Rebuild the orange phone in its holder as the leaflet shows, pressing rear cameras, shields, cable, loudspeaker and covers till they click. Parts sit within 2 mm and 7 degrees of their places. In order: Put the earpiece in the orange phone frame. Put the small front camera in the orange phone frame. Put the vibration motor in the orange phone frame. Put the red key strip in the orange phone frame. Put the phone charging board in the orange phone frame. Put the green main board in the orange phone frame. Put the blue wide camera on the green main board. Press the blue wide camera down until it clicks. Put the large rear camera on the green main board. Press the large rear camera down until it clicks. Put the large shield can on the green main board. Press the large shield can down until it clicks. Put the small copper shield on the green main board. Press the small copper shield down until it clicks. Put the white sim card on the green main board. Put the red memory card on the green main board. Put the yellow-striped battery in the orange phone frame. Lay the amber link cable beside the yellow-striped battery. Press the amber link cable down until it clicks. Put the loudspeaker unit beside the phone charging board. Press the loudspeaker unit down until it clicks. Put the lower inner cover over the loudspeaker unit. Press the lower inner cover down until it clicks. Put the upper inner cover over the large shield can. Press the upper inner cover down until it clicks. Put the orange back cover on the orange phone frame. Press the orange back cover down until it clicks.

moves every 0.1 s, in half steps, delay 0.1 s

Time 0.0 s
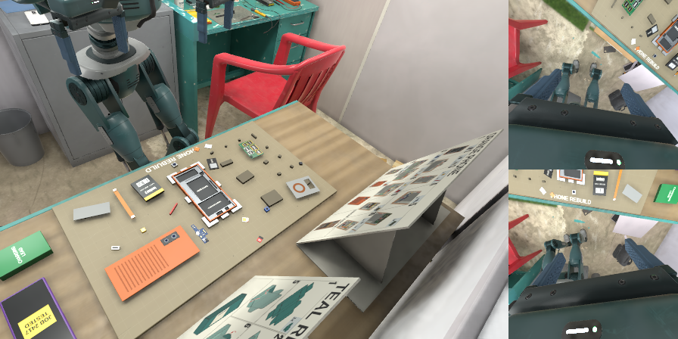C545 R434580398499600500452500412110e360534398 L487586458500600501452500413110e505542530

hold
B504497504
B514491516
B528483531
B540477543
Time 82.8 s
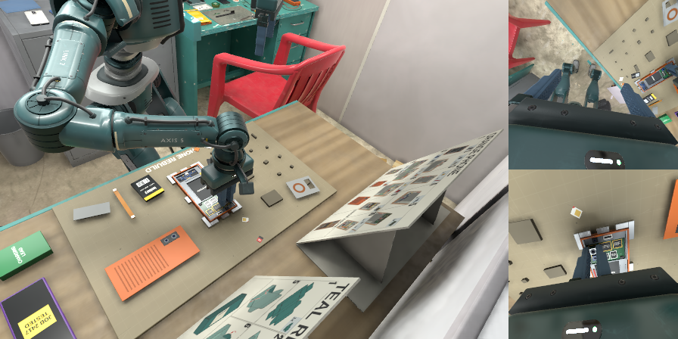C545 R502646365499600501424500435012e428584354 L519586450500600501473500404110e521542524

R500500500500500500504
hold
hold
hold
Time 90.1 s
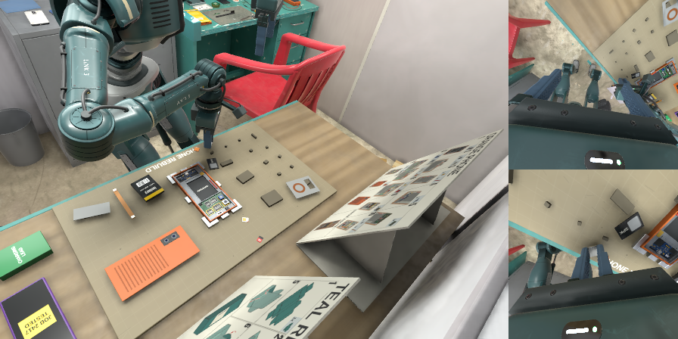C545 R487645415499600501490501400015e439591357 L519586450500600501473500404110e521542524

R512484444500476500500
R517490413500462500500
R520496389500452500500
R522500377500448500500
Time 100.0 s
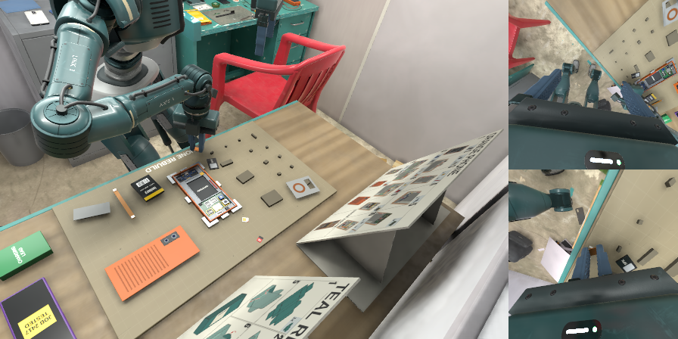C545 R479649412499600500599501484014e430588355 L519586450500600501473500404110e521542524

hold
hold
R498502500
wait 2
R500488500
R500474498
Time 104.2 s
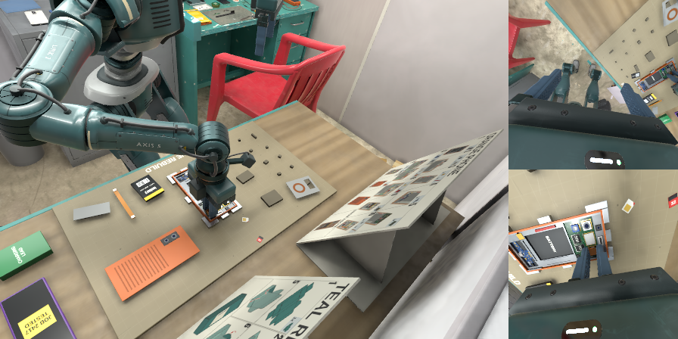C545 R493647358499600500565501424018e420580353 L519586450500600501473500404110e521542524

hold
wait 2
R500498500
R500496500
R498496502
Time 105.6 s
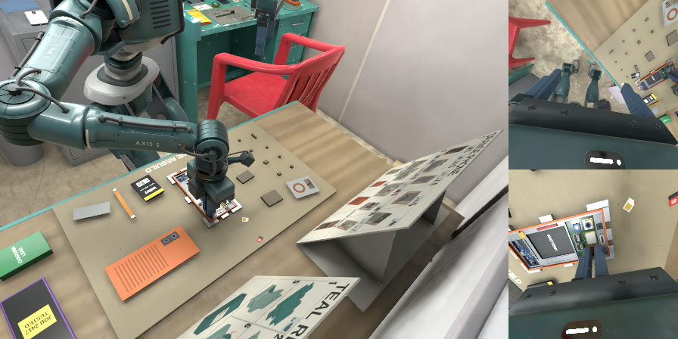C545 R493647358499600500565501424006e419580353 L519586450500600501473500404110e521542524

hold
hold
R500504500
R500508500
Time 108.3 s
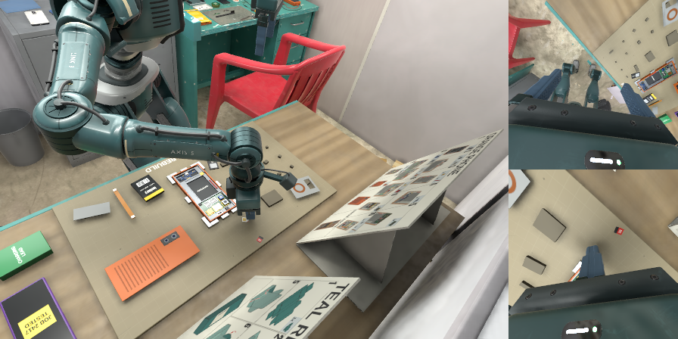C545 R517646355515599501500501400000e434586355 L519586450500600501473500404110e521542524

R502506500
hold
hold
hold
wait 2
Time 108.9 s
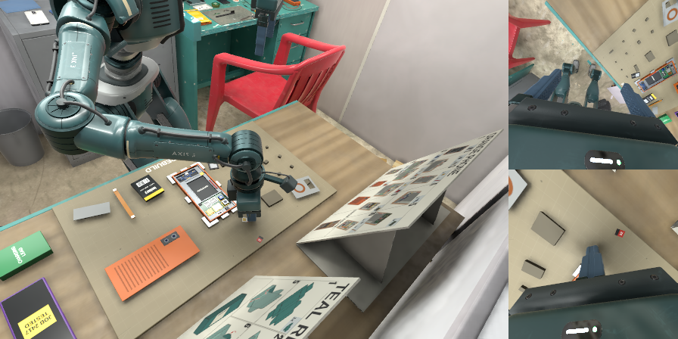C545 R518648355516599501500501400000e434585355 L519586450500600501473500404110e521542524

hold
R482502499
R468504499
R474506499
R490506500
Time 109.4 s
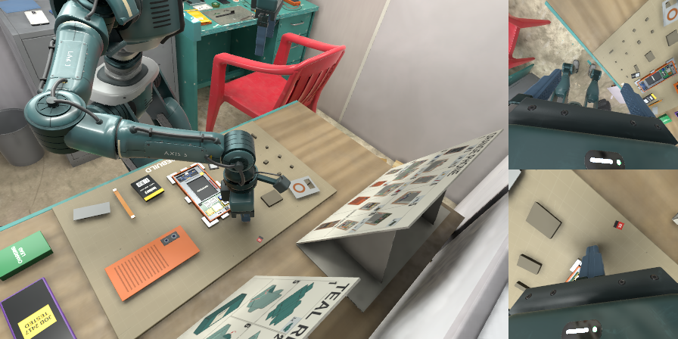C545 R514648354516599501500501400000e431585354 L519585450500600501473500404110e521542524

R500508500
R500510500
R500510500
R500510500
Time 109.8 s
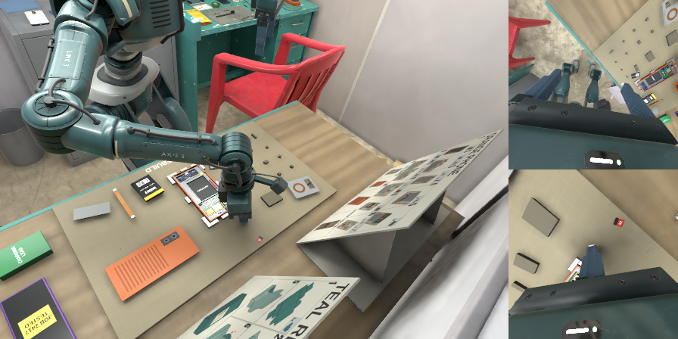C545 R513649354516599501500501400000e430585354 L519585450500600500473500404110e521542524

R502512500500504502500
R504512500500508502500
R508512500500512500500
R514512498500514500500
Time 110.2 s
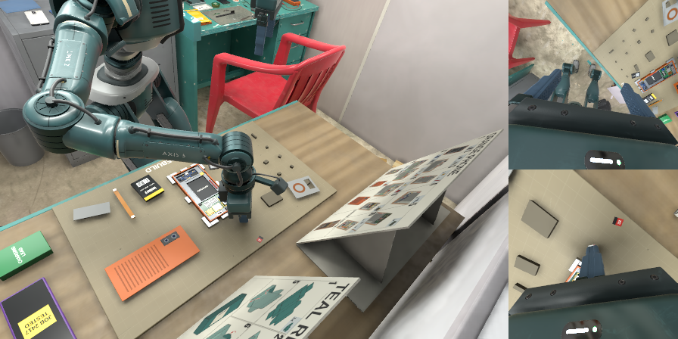C545 R513649354515599500496500400000e430585354 L519585450500600500473500404110e521542524

R516512499500518500500
R516512499500520498500
R516512499500520498500
R516512499500520498500
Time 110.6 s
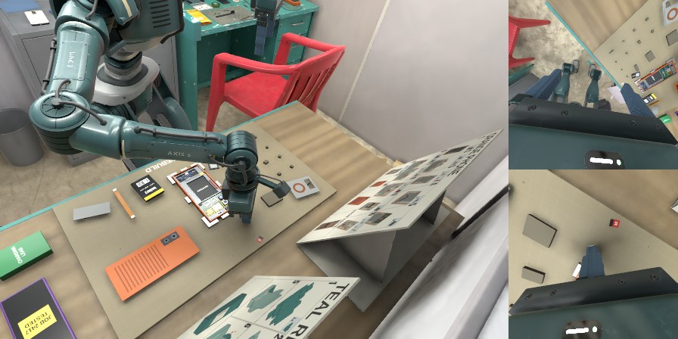C545 R515649354515599497483500401000e432586355 L519585450500600500473500404110e521542524

R516512499500520498500
R516512499500520498500
R514512498500520498500
R514512496500522500500
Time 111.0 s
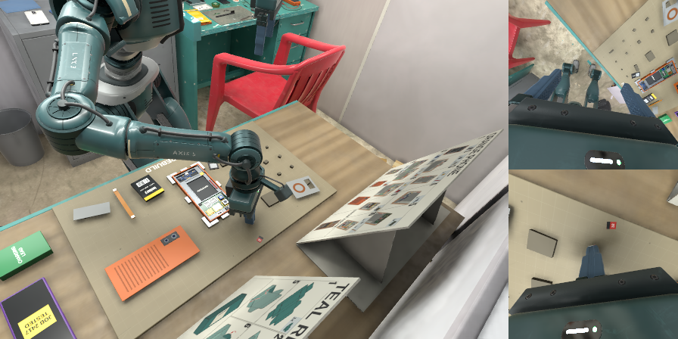C545 R517649353515599495469500405000e434587355 L519585450500600500473500404110e521542524

R514512496500522500500
R514512496500522498500
R514512494500520498500
R514512494500520498500
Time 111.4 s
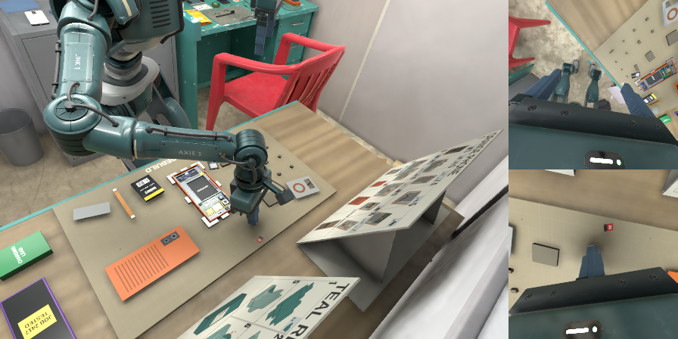C545 R519649353514599493454500411000e437587356 L519585450500600500473500404110e521542524

R514512494500520500500
R512512494500520500500
R512512492500518498500
R512512492500518498500
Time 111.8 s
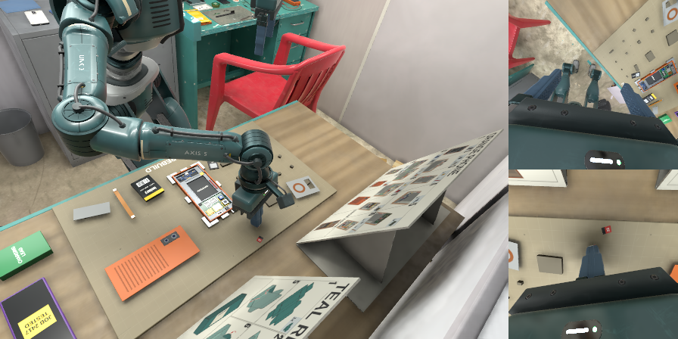C545 R521649352512599491442500419000e439588357 L519585450500600500473500404110e521542524

R512512492500518500500
R512512490500516500500
R512512490498516498500
R510512490498516498500
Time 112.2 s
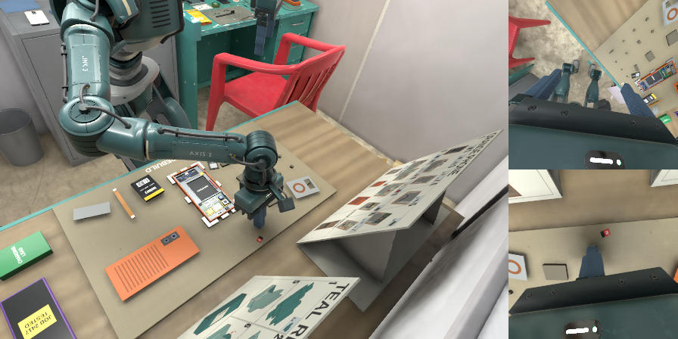C545 R523649351511599490433500426000e441589358 L519585450500600500473500404110e521542524

R510512490500514500500
R512512490500512500500
R512512488498512500500
R512512488498510498500e510498502
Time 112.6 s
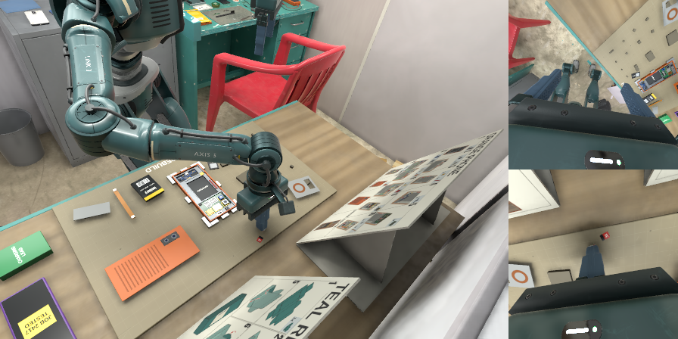C545 R524649350510599489426500433000e444589358 L519585450500600500473500404110e521542524

R510512488498508498500
R510512488498508500500
R510512488498508500500
R510512488500508500500
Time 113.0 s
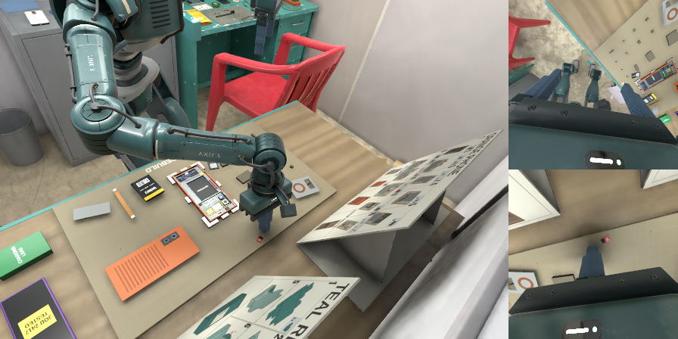C545 R526649348509599487422499438000e446589359 L519585450500600500473500404110e521542524

R510512488500506498500
R510512486498506498500
R510512486
R508512488498504500500
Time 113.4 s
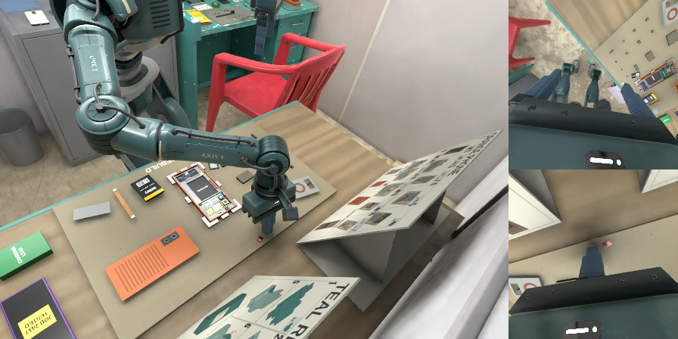C545 R527649347509599487419500441000e447589360 L519585450500600500473500404110e521542524

R508512488
hold
hold
R502512494
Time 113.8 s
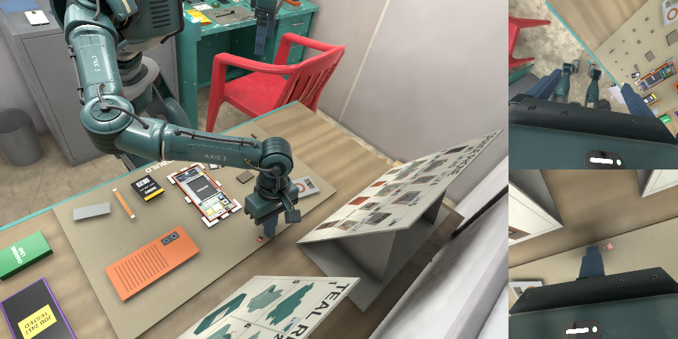C545 R528649346509599487418500442000e449589360 L519585450500600500473500404110e521542524

hold
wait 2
R504512494
R504512492
R506512490
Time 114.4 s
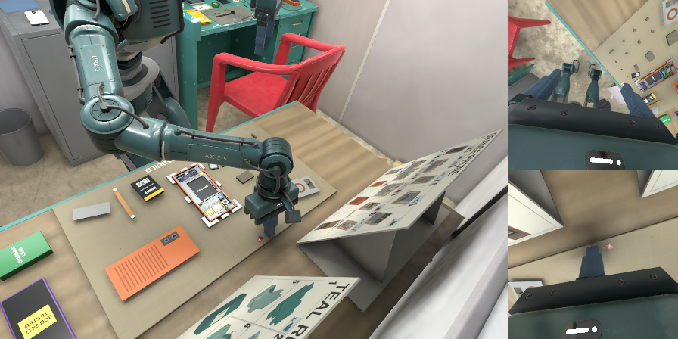C545 R528649346509599487418500442000e449589360 L519585450500600500473500404110e521542524

R508512490500500500500
R508512490
R506512490
hold
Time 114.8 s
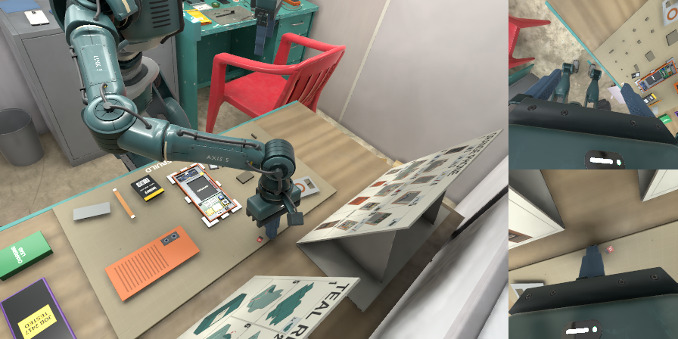C545 R529649345509599488418500442000e451589361 L519585450500600500473500404110e521542524

hold
R502506494
R502500496
hold
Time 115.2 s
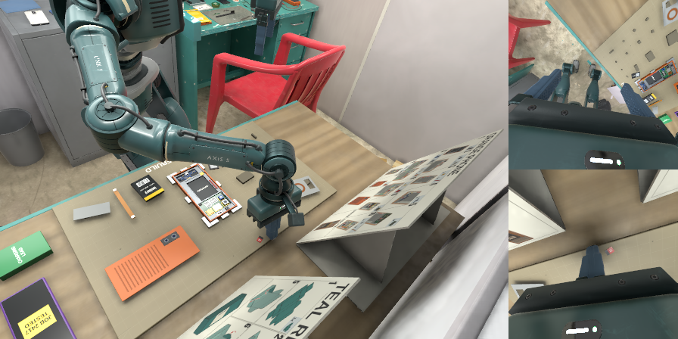C545 R529649344509599488418500442000e451589361 L519585450500600500473500404110e521542524

hold
hold
hold
hold
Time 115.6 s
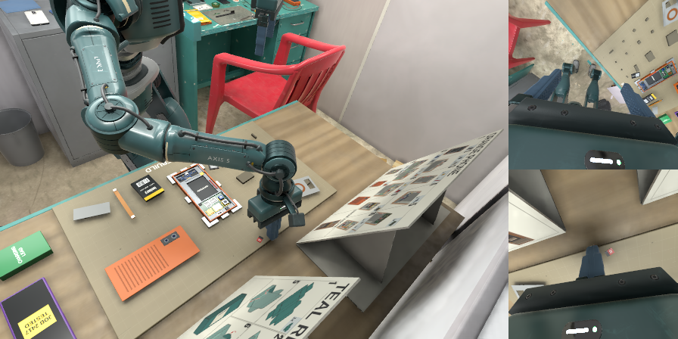C545 R530649344509599487418500442000e451589361 L519585450500600501473500404110e521542524

hold
R500490500
R500480498
R504478494508496506500
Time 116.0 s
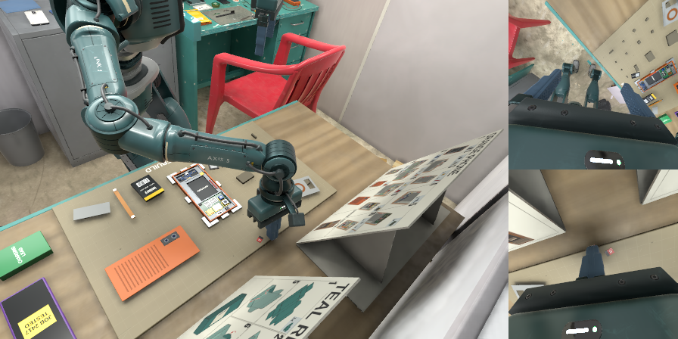C545 R530649344509599487418500442000e450589361 L519585450500600501473500404110e521542524

R510484488514490512521
R514496486518488515500
R512504488518488513500
R508508492512492508500
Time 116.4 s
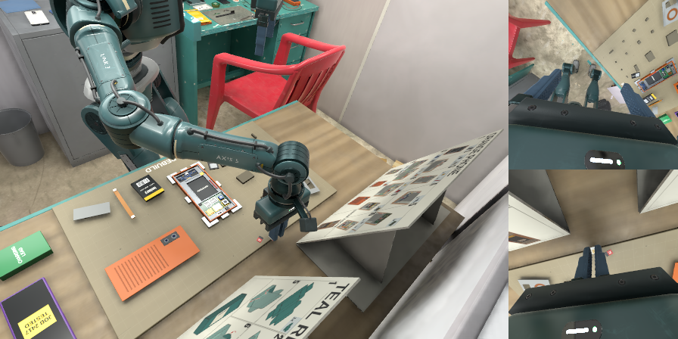C545 R531645342502600496422499438012e458587364 L519586450500600501473500404110e521542524

R504506496
hold
hold
hold
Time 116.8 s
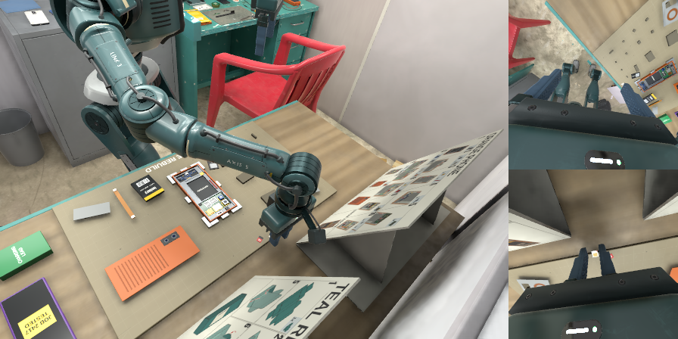C545 R532647341499600501424500435021e463586367 L519586450500600501473500404110e521542524

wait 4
R500504500
R500508500
R500514500
R500516500
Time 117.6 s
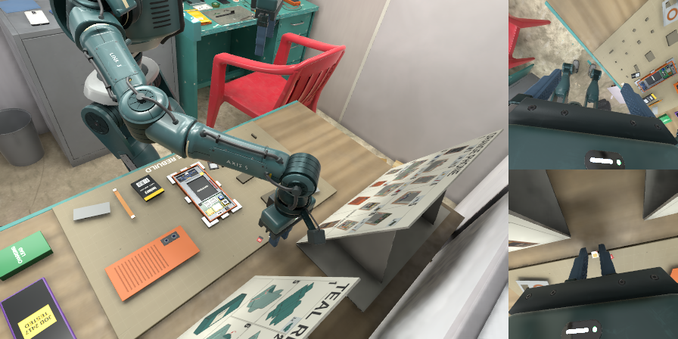C545 R532647341499600501424499435021e463587367 L519586450500600501473500404110e521542524

R500514500
R500508500
R500504500
hold
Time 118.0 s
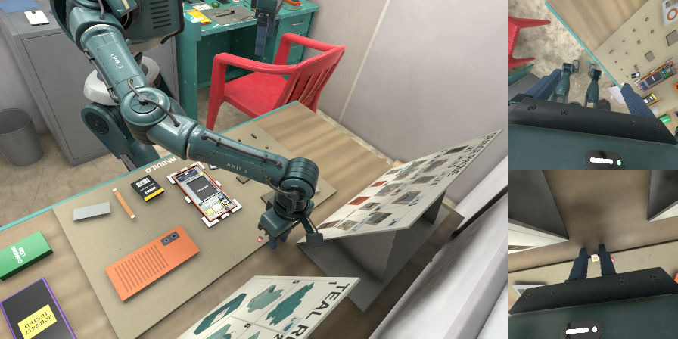C545 R532650341499600501424499435021e464588368 L519586450500600501473500404110e521542524

hold
R498500502
hold
hold
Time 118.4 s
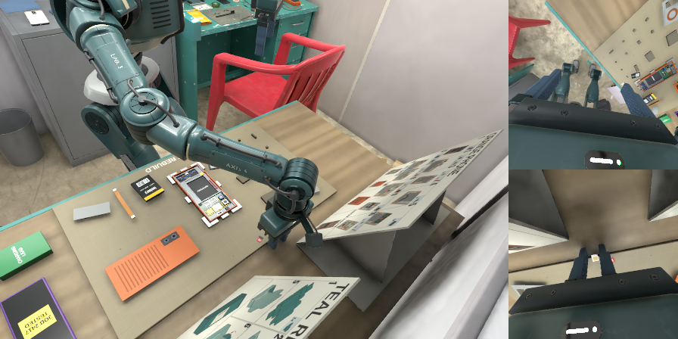C545 R532650341499600501424499435021e463588368 L519586450500600501473500404110e521542524

hold
R500500500500500500489
hold
hold
hold
